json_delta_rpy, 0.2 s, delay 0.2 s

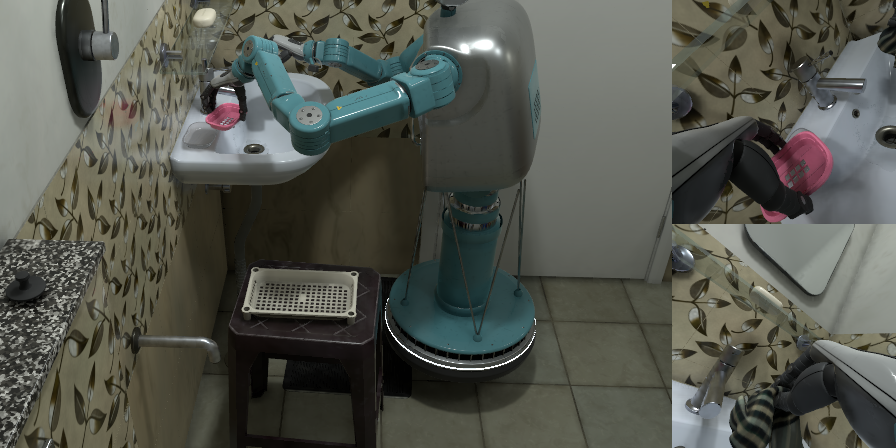R 648 -35 945, 74 19 -65, 67 -17 72, 0, tips 12 37 125, 22 48 125, 3 50 127. L 639 222 918, 5 1 -100, -99 10 -5, 74, tips 16 -3 125, 21 -92 126, 4 -92 125. Base. Camera -178 1879 1849, 24 -78 -58, -95 -30 1

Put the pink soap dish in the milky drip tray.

{"left": {"position": {"x": 23.9, "y": -0.9, "z": -9.4}, "rotation": {"roll": 0.0, "pitch": -0.6, "yaw": 6.1}, "grip": 0.62}}
